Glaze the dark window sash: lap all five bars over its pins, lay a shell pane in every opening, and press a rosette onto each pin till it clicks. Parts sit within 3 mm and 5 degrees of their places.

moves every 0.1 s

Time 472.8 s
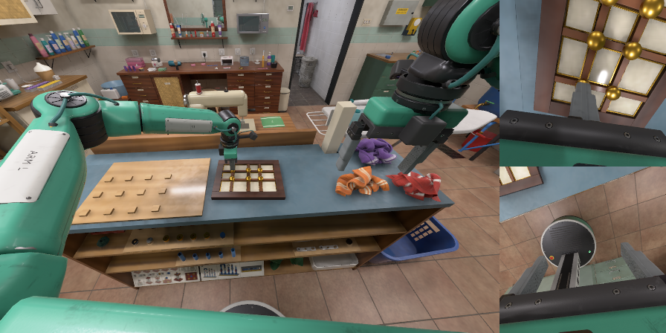C543 R560560309501600500600499493110e643529280 L480628380500600501508501400000e405546332

hold
L499498499
L499478498499500500540
L498456496500500499540
L497444489501500499540
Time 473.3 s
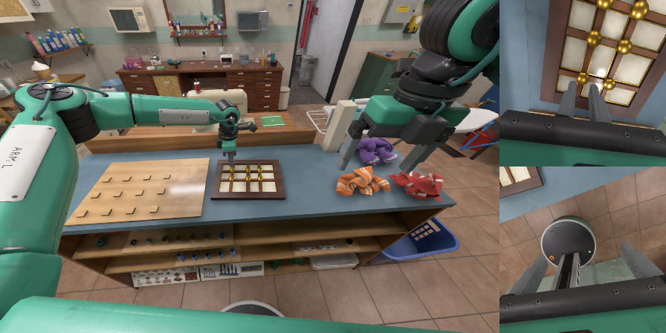C543 R560560309501600499600499493110e643529278 L480617377500600500508500400030e404541329

L495445483500500500540
L494450482500500500540e491474489
L494462482500500500540
L494472483500500500531
L496485488
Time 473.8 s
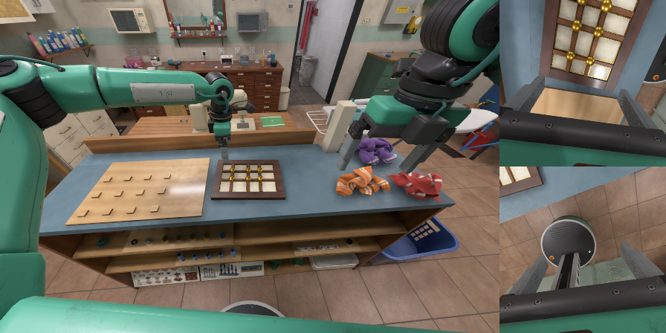C543 R560559309501600499600499493110e643529278 L478597370500600501508501400110e397529324

hold
hold
hold
hold
hold
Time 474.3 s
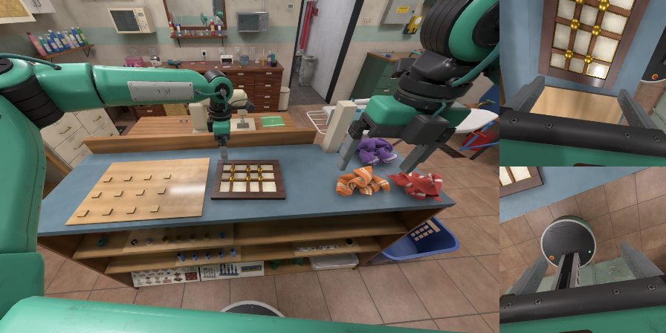C543 R560560309501600499600499493110e643529278 L477596369500600500508500400110e397529323

hold
hold
hold
hold
L499499499
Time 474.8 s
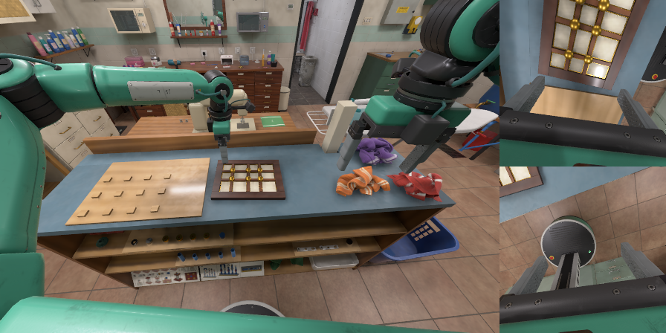C543 R560560309501600499600499493110e643529278 L477596369500600500508500400110e397529323

done
